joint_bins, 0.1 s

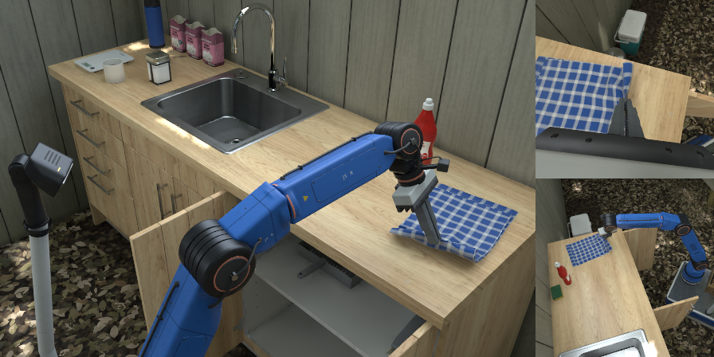R joints -37 24 58 -22 84 72, 990 335 964, 41 -17 -90, -57 -82 -11, 4. Camera 633 -709 1824, -4 83 -55, 100 4 -1

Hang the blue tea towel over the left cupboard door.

127 122 132 130 128 122 0
